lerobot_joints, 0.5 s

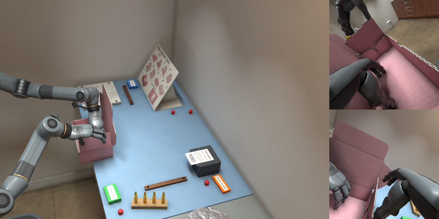R joints 21 46 -49 125 -6 -70 84, 557 -97 1018, 37 19 -91, 92 -17 34, 85, tips 16 -5 124, 28 96 125, 6 97 125, -17 97 121. L joints 35 26 -32 82 69 -74 -53, 586 72 878, 2 0 -100, -7 100 0, 70, tips 17 -4 124, 28 -91 125, 6 -90 124, -17 -91 121. Torso joints 729. Base. Camera 467 -1267 2059, 27 75 -60, 95 -31 4
{"right_j1.pos": 21.3, "right_j2.pos": 46.3, "right_j3.pos": -48.7, "right_j4.pos": 125.2, "right_j5.pos": -6.4, "right_j6.pos": -70.0, "right_j7.pos": 83.6, "right_grip.pos": 88, "right_thumb_x.pos": 15.6, "right_thumb_y.pos": -4.5, "right_thumb_z.pos": 123.9, "right_index_x.pos": 28.1, "right_index_y.pos": 96.4, "right_index_z.pos": 124.7, "right_middle_x.pos": 5.6, "right_middle_y.pos": 96.6, "right_middle_z.pos": 124.7, "right_ring_x.pos": -17.1, "right_ring_y.pos": 96.8, "right_ring_z.pos": 121.3, "left_j1.pos": 35.3, "left_j2.pos": 26.0, "left_j3.pos": -32.1, "left_j4.pos": 82.0, "left_j5.pos": 69.0, "left_j6.pos": -74.4, "left_j7.pos": -53.1, "left_grip.pos": 73, "left_thumb_x.pos": 17.0, "left_thumb_y.pos": -4.0, "left_thumb_z.pos": 123.8, "left_index_x.pos": 27.6, "left_index_y.pos": -90.8, "left_index_z.pos": 124.5, "left_middle_x.pos": 5.6, "left_middle_y.pos": -89.9, "left_middle_z.pos": 124.1, "left_ring_x.pos": -16.6, "left_ring_y.pos": -91.3, "left_ring_z.pos": 121.1, "t1.pos": 728.7, "forward.pos": 0.0, "left.pos": 0.0, "turn_left.pos": 0.0}

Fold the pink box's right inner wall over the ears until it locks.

{"right_j1.pos": 26.6, "right_j2.pos": 43.5, "right_j3.pos": -45.7, "right_j4.pos": 122.4, "right_j5.pos": 15.4, "right_j6.pos": -75.5, "right_j7.pos": 76.2, "right_grip.pos": 56, "right_thumb_x.pos": 17.0, "right_thumb_y.pos": 21.8, "right_thumb_z.pos": 125.1, "right_index_x.pos": 27.0, "right_index_y.pos": 80.3, "right_index_z.pos": 125.8, "right_middle_x.pos": 5.6, "right_middle_y.pos": 87.9, "right_middle_z.pos": 124.7, "right_ring_x.pos": -17.1, "right_ring_y.pos": 92.7, "right_ring_z.pos": 121.3, "left_j1.pos": 35.1, "left_j2.pos": 25.7, "left_j3.pos": -32.3, "left_j4.pos": 80.3, "left_j5.pos": 69.4, "left_j6.pos": -74.1, "left_j7.pos": -54.4, "left_grip.pos": 74, "left_thumb_x.pos": 16.9, "left_thumb_y.pos": -3.2, "left_thumb_z.pos": 123.8, "left_index_x.pos": 27.5, "left_index_y.pos": -90.8, "left_index_z.pos": 124.5, "left_middle_x.pos": 5.6, "left_middle_y.pos": -90.8, "left_middle_z.pos": 124.9, "left_ring_x.pos": -16.6, "left_ring_y.pos": -91.1, "left_ring_z.pos": 120.9, "t1.pos": 728.0, "forward.pos": 0.0, "left.pos": 0.0, "turn_left.pos": 0.0}
